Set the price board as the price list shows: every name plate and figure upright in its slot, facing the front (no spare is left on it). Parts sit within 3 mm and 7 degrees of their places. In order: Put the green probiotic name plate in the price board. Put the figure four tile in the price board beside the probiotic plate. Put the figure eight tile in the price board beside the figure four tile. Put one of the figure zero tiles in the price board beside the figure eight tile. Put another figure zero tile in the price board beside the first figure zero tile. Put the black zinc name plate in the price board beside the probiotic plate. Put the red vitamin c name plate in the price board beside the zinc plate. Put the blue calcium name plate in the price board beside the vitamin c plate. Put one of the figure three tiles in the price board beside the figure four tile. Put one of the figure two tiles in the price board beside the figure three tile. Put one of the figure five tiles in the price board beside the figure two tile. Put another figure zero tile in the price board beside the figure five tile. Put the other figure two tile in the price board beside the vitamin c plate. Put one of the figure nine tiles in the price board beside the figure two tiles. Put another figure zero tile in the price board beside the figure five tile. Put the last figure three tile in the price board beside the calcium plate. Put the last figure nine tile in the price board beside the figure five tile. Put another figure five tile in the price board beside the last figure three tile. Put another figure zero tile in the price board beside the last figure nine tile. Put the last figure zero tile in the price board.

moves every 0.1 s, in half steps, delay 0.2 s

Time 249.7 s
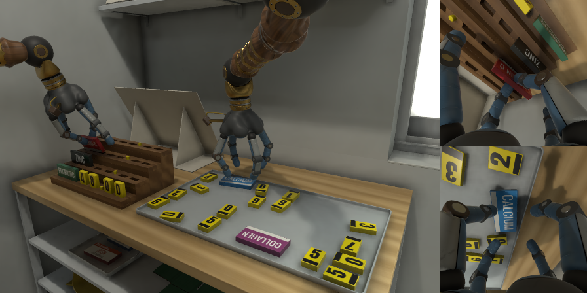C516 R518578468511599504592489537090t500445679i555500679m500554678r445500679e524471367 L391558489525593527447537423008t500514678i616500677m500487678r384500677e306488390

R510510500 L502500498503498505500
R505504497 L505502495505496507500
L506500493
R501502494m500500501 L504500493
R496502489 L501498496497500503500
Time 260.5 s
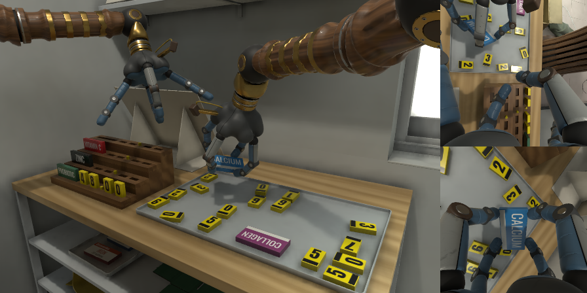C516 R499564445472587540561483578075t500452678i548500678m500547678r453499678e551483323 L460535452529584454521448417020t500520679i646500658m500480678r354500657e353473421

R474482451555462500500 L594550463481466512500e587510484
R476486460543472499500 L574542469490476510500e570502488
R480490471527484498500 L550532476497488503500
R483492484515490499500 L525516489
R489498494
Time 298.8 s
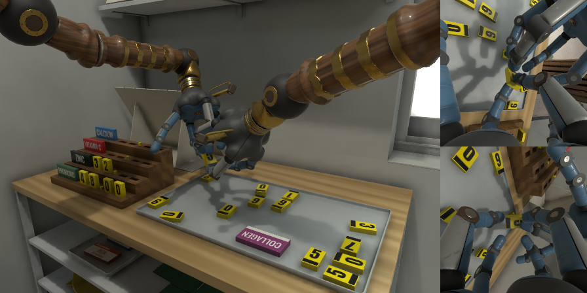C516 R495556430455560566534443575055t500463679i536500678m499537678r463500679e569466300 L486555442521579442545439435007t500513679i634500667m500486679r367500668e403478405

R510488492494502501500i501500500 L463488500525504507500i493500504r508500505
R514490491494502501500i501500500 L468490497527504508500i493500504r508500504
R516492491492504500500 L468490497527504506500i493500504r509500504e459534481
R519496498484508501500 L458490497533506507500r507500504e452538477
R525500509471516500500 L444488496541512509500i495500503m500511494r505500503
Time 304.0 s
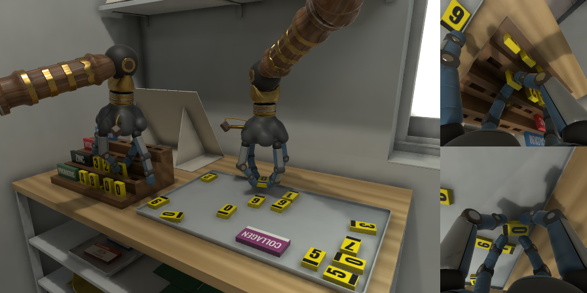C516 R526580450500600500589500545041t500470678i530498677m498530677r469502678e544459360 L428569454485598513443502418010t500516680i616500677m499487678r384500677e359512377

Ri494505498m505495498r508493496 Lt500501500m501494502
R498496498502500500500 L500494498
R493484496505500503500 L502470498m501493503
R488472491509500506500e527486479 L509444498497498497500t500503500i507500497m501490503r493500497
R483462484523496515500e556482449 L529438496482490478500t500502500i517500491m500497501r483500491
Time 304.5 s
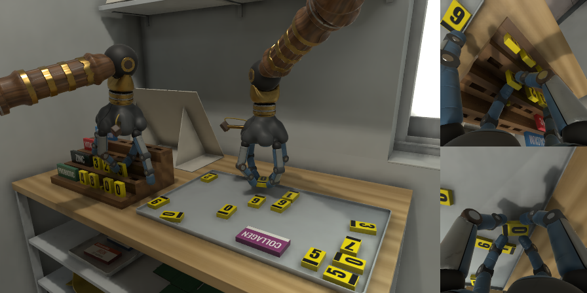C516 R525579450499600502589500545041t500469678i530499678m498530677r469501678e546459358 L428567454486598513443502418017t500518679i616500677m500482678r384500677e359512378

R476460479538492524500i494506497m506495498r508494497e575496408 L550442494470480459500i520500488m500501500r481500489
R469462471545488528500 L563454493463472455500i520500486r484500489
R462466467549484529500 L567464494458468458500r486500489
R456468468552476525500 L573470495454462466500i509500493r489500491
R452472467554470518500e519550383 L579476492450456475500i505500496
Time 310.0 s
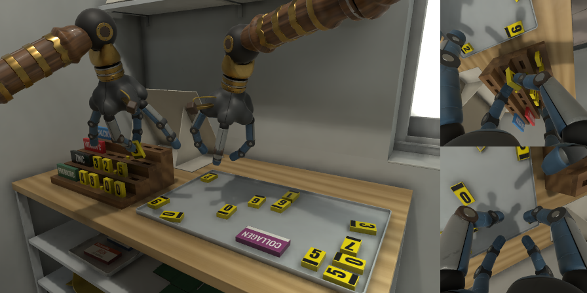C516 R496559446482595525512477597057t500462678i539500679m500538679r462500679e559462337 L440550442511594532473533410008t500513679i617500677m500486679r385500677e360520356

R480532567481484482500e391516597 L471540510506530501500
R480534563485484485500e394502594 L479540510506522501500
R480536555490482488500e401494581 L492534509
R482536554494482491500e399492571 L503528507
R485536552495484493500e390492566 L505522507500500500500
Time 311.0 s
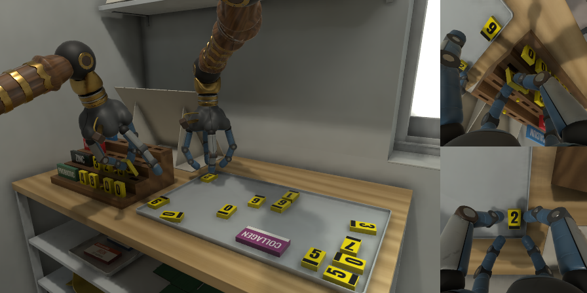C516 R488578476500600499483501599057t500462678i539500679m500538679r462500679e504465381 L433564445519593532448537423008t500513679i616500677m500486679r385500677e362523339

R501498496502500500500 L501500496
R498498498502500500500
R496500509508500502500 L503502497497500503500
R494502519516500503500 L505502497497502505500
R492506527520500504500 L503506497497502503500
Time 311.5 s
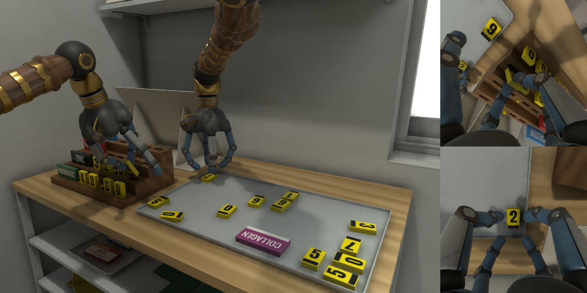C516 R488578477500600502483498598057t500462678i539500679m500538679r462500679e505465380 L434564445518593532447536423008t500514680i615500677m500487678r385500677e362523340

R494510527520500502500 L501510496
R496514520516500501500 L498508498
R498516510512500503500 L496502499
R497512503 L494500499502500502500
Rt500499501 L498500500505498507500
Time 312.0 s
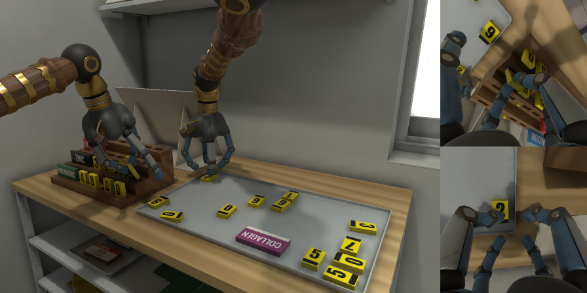C516 R487582484497599517483483597057t500463678i539500679m500538679r462500679e506468378 L434566445517594530446534423008t500514680i615500677m500487678r385500677e361523342

Rt500498502 L507504495509492514500
R499504496t500497502 L512504492514490519500t500493496m500509495
R502504490t500496502 L510502490511494515500
R506506483t500495502 L504500493
R508504479 L499498496498500502500
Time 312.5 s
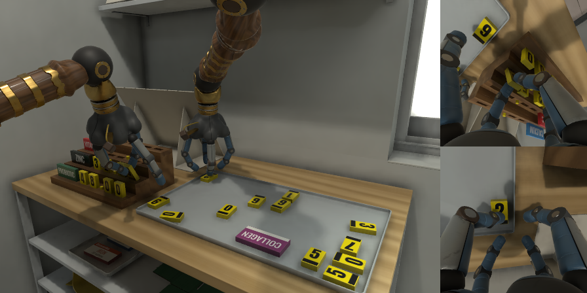C516 R487582484497598517483483597054t500465678i539500679m500538679r462500679e506469378 L435567444504592538446534423007t500514679i615500677m500487678r385500677e362523343

R508504479t500492503 L500498500491500504500
R505504485t500491503 L503500507484500509500
R502502492t500491504 L506502511479500512500
R499492496t500490504 L509504514474500515500
R500480492498500500500t500490504e509488504 L509504514472500517500t500495498m501507496
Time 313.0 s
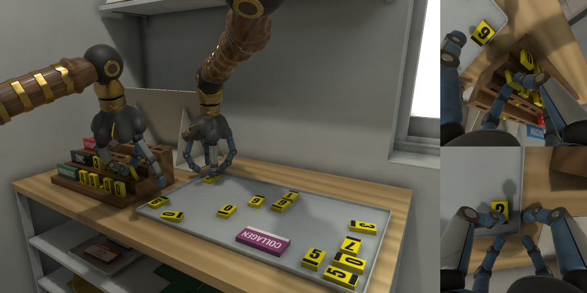C516 R489582481497598517483482597055t500464678i539500679m500538679r462500679e511470375 L436567445498596529445523420007t500513679i615500677m500487678r385500677e359519359

R505476478490500498500 L510508512475500513500t500499500m500503499
R508478463482500496500t500502499 L509508508481500510500t500501500m500499500
R505488458478500497500t500505498 L503502503489502506500t500502500
R504496462478500497500t500506498 Lt500501499m500497500
R501500476 L498500498t500501499m501496501
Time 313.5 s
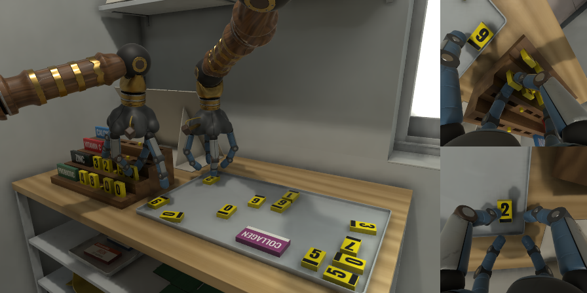C516 R490578475499600507483493598061t500458680i539500679m500538679r462500679e514467376 L438569448486598511443501418009t500516680i615500677m499487678r385500677e363511379

R500498490 Lm501496501
R499498496498500500500 Lm501495502
hold
Lm502494502
hold
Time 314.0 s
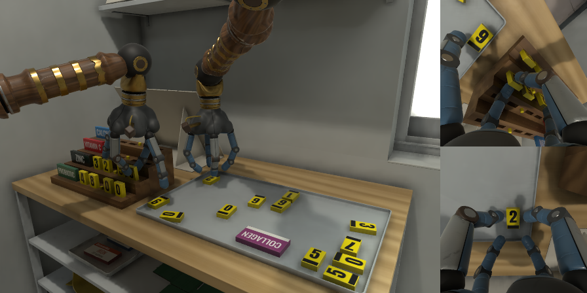C516 R490578472500600501483499599058t500461679i539500679m500538679r462500679e512467377 L438569447486599510443501418011t500517679i615500677m498486677r385500677e363511379

Lm502493503
R501498496 L500500498
R501498494 Lm502492504
hold
Lm503491504
hold
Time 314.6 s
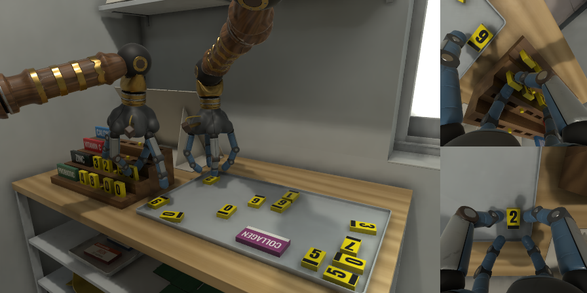C516 R490578471500600501483499599058t500461679i539500679m500538679r462500679e513467377 L438569447486599510443501418012t500517679i615500677m499486677r385500677e363511379

Lm503491504
R499504496 Lm503490504
R499516494 Lm503490505
R498524491498502500500 Lm503489505
R499526494 Lm504489505
R501524496500500498500 Lm504489505
R499518496
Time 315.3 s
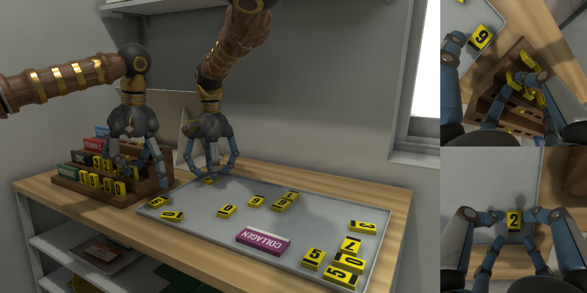C516 R490582471500600500484500599058t500461679i539500679m500538679r462500679e508469377 L437569447486599510443501418012t500517679i615500677m499485677r385500677e362511379

R500510498t500507500i494500500m500494500r505500500 Lm504488505
R500504498t500512500i489500500m500489500r511500500
R501502496t500503499i496500499m500496499r504500499 Lm504488506
Rt500505497i492500496m500492496r508500496 Lm504488506
Rt500505497i491499496m500492496r508500496 L502502500500500500500m504487505
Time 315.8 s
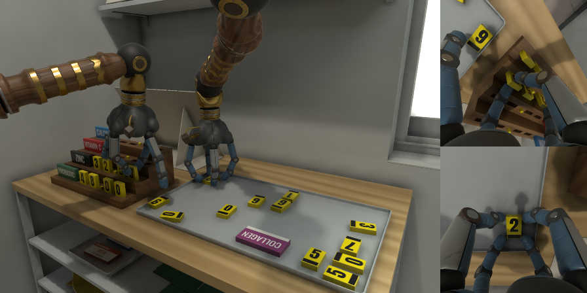C516 R490586471500600500483500599045t500468680i533500680m500533679r466500679e506470378 L437569447487599510443501418013t500517679i615500677m499485678r385500677e362511379

Rt500505498i492499497 Lm504487505
Ri494497498m498495498r506502498
hold
R498496498i495496498m497496498r505503498 Lm504486506
R498490498
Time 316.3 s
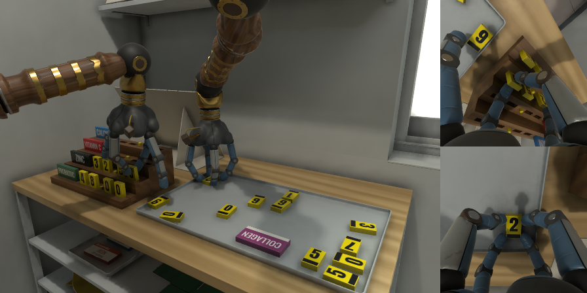C516 R490586470500600500483500599042t500469678i531502678m502530677r469498677e505470378 L437569447487599511443501418013t500517679i615500677m499485678r385500677e362511379

R501474496502502500500
R502454490500506500500i495495498m496495498r505504498e540482494 Lm504485506
R503450484500522502500e547482490
R503458478502548502500e545494481
R502466474503564505500i495494498e544504475 Lm504484506
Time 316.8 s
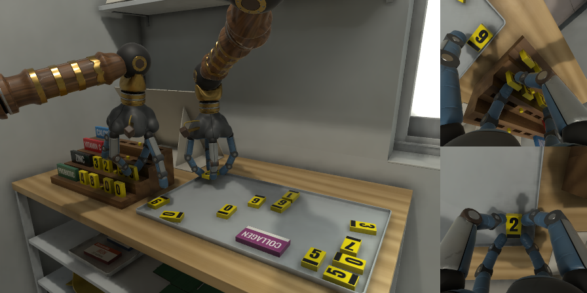C516 R490578469500600501491500600042t500469678i531502678m501530677r469499677e515467375 L437569447487599511443501418013t500517679i615500677m500485678r385500677e362511379

R502470472503570507500
R502474470503570507500m495496499
R503478468504570509500
R503480466506570511500e541526450 Lm504484506
R504480464507568514500e541528441
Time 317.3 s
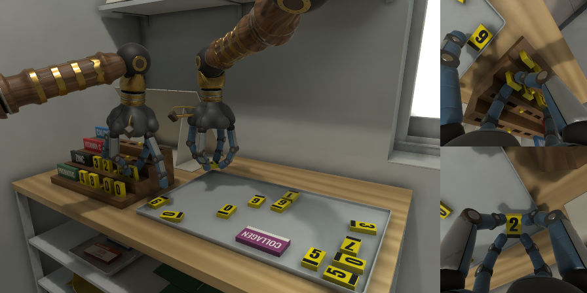C516 R491570462497600505553497584042t500469678i531501678m501530678r469499677e529471364 L437569447487599511443501418013t500517679i615500677m500484678r385500677e362511379

R502480462510566519500i495494498m494495498r506505498e538540428 Lm504483506
R504482460511566523500e532552415
R505484456513564527500e526562399
R504484452516560532500e513572382 Lm504483507
R504486454517550534500e500574375 L502492500
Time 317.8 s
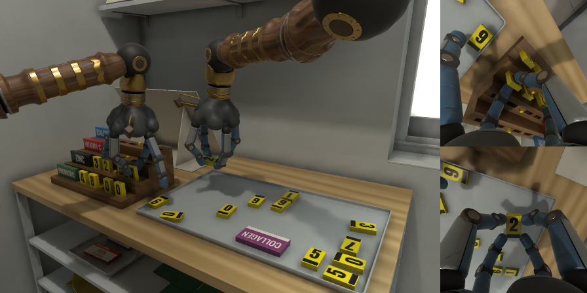C516 R491566453487597519591504541042t500469678i531501678m501530678r469499678e538480347 L437569447487599511443501418013t500517679i615500677m499484678r385500677e362511379

R503488458519538535500e486570383 L504474501m504482507
R502490462520530533500e473564388 L503460503
R502492464520524533500e473550396 L509456504495498493500t500503500i510500495m501486503r490500495
R499494465522518531500e490528404 L516458503486492481500i517500491m499499499r483500491
R499492465526514532500e505510409 L519458506481486473500i517500490m497510496r483500491
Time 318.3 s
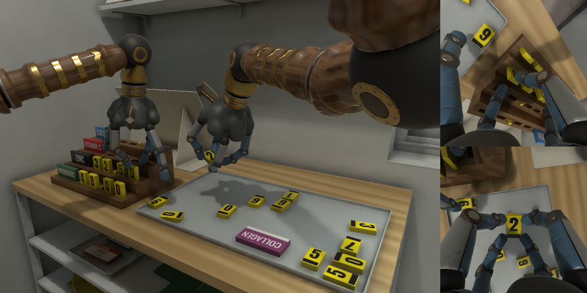C516 R493561442468583545594534504042t500469678i531501678m501530678r469499678e536502308 L439562447489599509444501417031t500518679i617500676m503467684r383500676e363510381

R499492465524510530500e501508416 L523458509476482468500i516500489m497513495r484500489
R499494467522506523500e480518430 L530456513469476465500i514500489m498510496r486500490
R496494472517502516500e474518449 L539454517459468463500r488500491
R495496485509500508500 L547456518453460470500i507500495
L551460519451456479500m500501500
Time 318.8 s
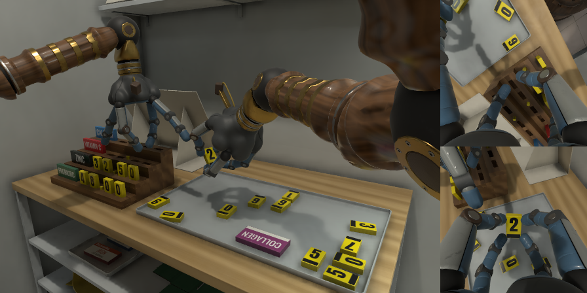C516 R492558434456562564584554505042t500469678i531501678m501530678r469499678e533506285 L449550449519597484461492408021t500520679i642500661m500479679r357500660e365506388

L554464516450454493500i502500499r499500499
L557470510452454506500
L558476504455456519500
L557482500457458528500
L556490496463460537500r498500498
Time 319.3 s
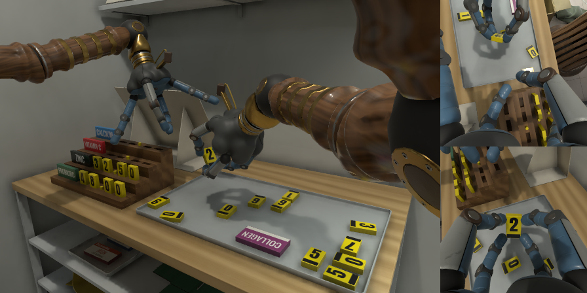C516 R492559434455562564583555506042t500469678i531501678m501530678r469499678e533506284 L465541452533583455503451413021t500520679i646500658m500480679r355500659e378494401

L557502490469464540500
R498498500 L564520477478474534500
L565534465486482526500
L549536461495490513500
L527530469
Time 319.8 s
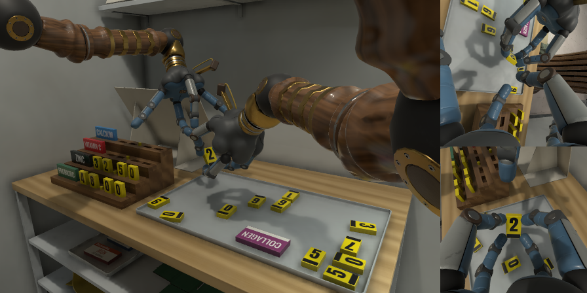C516 R492559434455562564583555506042t500469678i531501678m501530678r469499678e533506284 L482544448522577440544437436021t500520679i645500658m500480679r356500659e401476409

L508518481
hold
hold
hold
hold
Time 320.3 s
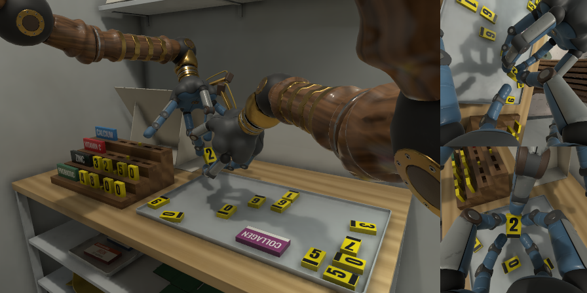C516 R492559434455562564583555506042t500469678i531501678m501530678r469499678e533506284 L486549444522578441546438436021t500520679i645500658m500480679r356500659e403477406

L497498497
L495496497
hold
hold
hold
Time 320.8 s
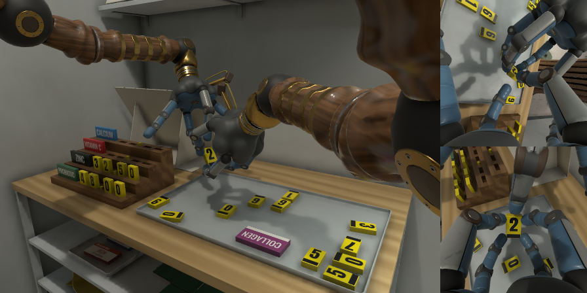C516 R492559434455562564583555506042t500469678i531501678m501530678r469499678e533506284 L486549444522578441546438436021t500520679i645500658m500480679r356500659e403477406

L500508490500504500500
L501518484498506502500
L504520482
L505516485
L503514486
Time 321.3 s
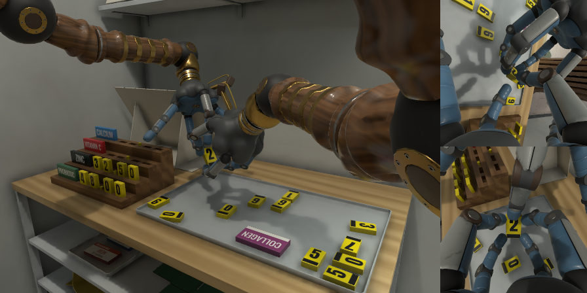C516 R492559434455562564583555506042t500469678i531501678m501530678r469499678e533506284 L487552442520577439545438436021t500520679i645500658m500480679r356500659e406475406

L500508490t500497500m500503500r498500498
L498504491t500495500m500505500
Ri496496498m496496498r504504498 L497502493t500495500m500505500
R498496498t500501500i499498500m499499500r502501500 Lt500495500m500506500
Rt500499500i501500500m500501500r499500500 L498494498t500499500m500506500
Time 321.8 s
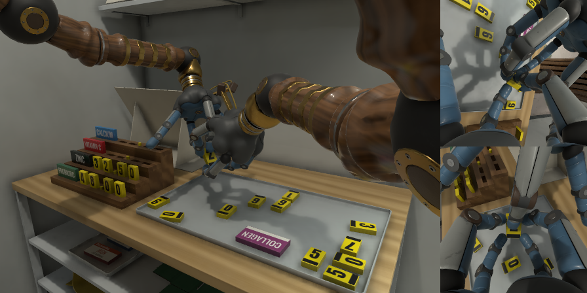C516 R492559434455562564583555506042t500469678i531501678m501530678r469499678e533506284 L488555440520577439545438436014t500516679i645500658m500483679r357500660e407476405

Rt500499500i501500500m500501500r499500500 Lm500506499
Rt500498500i502499500m499502500r498501500 Lt500496498m500504497
Rt500498500i502499500m499502500r498501500 Lt500492496i498500502m500507495r500500499
R497496497t500498500m499502500 L495498497t500491495i493500506m500509494r505500504
R505490487t500497500i503499500m500503500r498500500 L494502501t500493496i490500508r508500506
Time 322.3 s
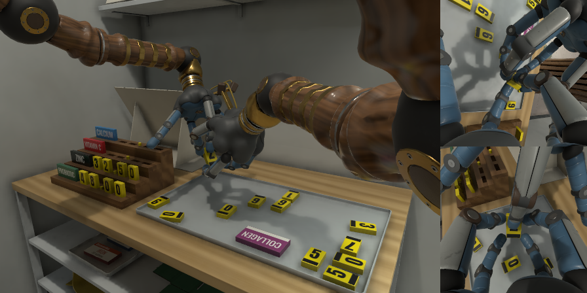C516 R492558434455562564583555506046t500467678i533502678m501532678r467499678e533506284 L488554440520577440545438436009t500515680i645500658m500487679r357500660e407476405

R513484478t500498500i502499500m500502500 L489502506i491500507r507500505
R513484478t500498500i503499500m500503500r497500500 L476492517504500499500i492500506r504500503
R508486481t500498500m500503500 L462486527508500500500i492500505r501500500e470506516
R507488485i502499501m499503501r497501501 L458486524515502499500i492500505r499500499
R507488487i502499501 L464486515521502498500i493500504r499500499
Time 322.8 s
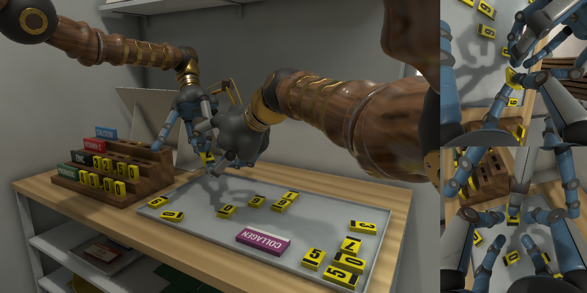C516 R495555429455562565583555506054t500463678i537501678m501536678r463499678e534505280 L484554444520579442545440434007t500513679i632500669m500487679r372500672e403477406

R509488488498500500500 L468488505525502499500i492500504
R511490488t500499500 L471488504525502499500
R511490488498498498500 L470490506525502499500t500494497i493500503
R517494487490498492500 L459488512533504501500i493500503
R527498489481498484500 L444484515541508501500
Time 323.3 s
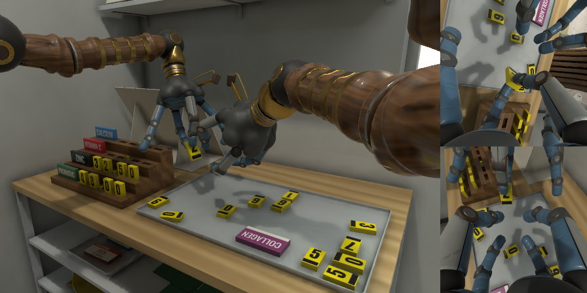C516 R498553426455563564584554505058t500461678i538500679m500538679r462500679e537503277 L476551448520590461543456421007t500513679i621500674m500487679r376500674e388491401

R532500493474496478500 L434484514545512499500
R542508493465494470500e562452573 L422484518551516501500
R552518497460492465500e568440594 L413482522554520503500
R559524502459490463500e560434611 L407482525554526505500
R560532505458488465500e546434618 L402484526549532508500
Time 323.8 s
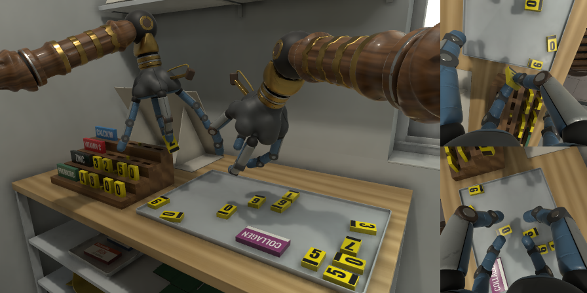C516 R510556424470586542594534498058t500461678i538500679m500538679r462500679e550493291 L457547454518598503532497405008t500514679i616500677m500487679r376500674e369507386

R562540507462486465500e530438619 L400488528543536511500
R561546509466484468500 L399490532538540514500
R554548507470484475500 L399492534531546517500e457520450
R544546505477486481500 L398498536523550519500
R532542503486490487500 L400504536514552519500
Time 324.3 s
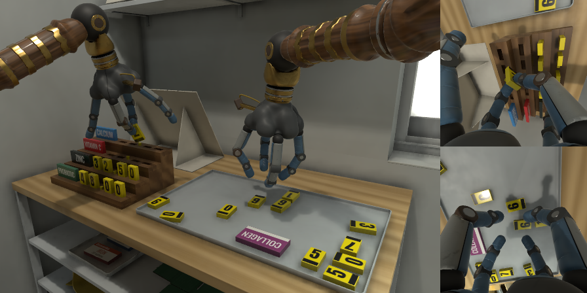C516 R528568425494600508600506505058t500461678i538500679m500538679r462500679e557478320 L430543464517592534495536407008t500514679i616500677m500487679r376500674e355517366

R522536501493494492500 L408512538508554518500
R515526499 L424530541503546515500
R506516499 L444546541499534512500
R502506498 L473550531499518506500e479488524
L496542520e490492516
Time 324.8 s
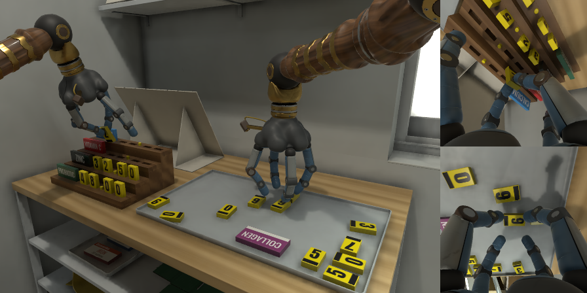C516 R534577425500600500600500510058t500461678i538500679m500538679r462500679e554478326 L409550475518593533450538422008t500514679i616500677m500487679r376500674e346517365

L503524507e498498508
L502506498502498500500
R498498498
hold
L498498498
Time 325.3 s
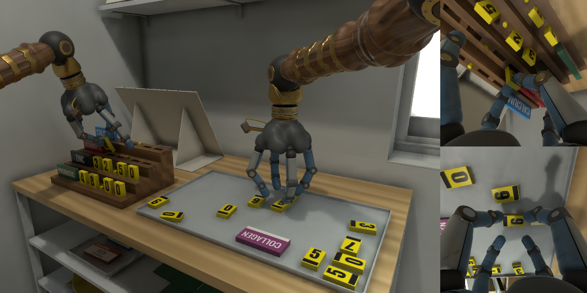C516 R534578425500600500600500510058t500461678i538500679m500538679r462500679e554478326 L408556478518593533448537423008t500514679i616500677m500487679r376500674e345516366

hold
R498498500 L500500498
R498498500
Re499492514
hold
hold
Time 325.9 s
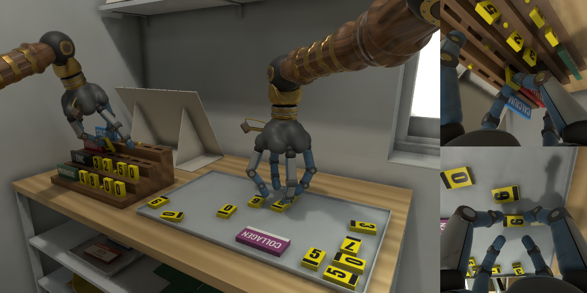C516 R534578426500600500600500510058t500461678i538500679m500538679r462500679e554478327 L409556477518593533448537423008t500514679i616500677m500487679r376500674e345516366

R498500498
R500510498498500500500 L496500501500502500500
R501522496 L493504503
R498526498 L494510501
R498526498 L497512497
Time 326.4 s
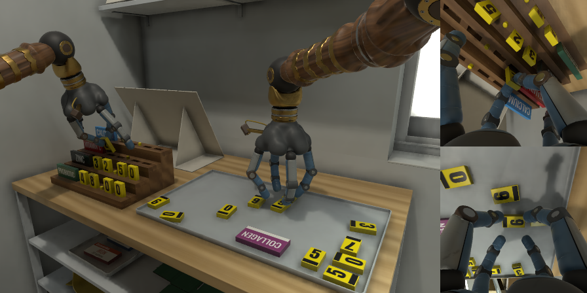C516 R534580425500600499600500510058t500461678i538500679m500538679r462500679e553478328 L408556478518593533448537424008t500514679i616500677m500487679r376500674e345516366

R498522498e492504510 L497508497
R498514498t500502500i497500500m500497500r503500500 L496502499
R500506500t500508500i492500500m500491500r509500500 L496500501502500502500
R498502500t500511501i489500500m500489500r511500500 L498500500503498505500
Rt500502499i495500498m500495498r505500498 L505502495509492514500
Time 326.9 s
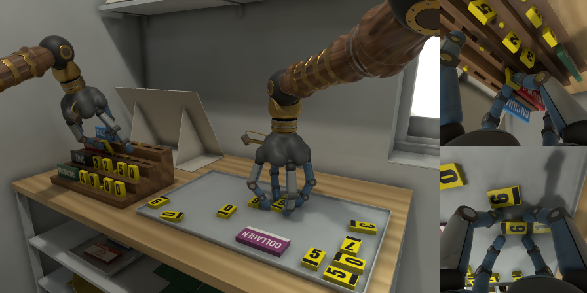C516 R535586425500600499600500510052t500464679i536500679m500535679r464500679e552480329 L407559478518593533447537424008t500514679i616500677m500487679r376500674e345516366

Rt500503497i492500496m500493496r508500496 L512502490514490521500
Rm501492495r508499495 L510500490511494515500
R498500498t500504498i494501497m502494497r506498497 L504500493
Ri495503498 L497500497498498502500
L498500502491500504500m500511494
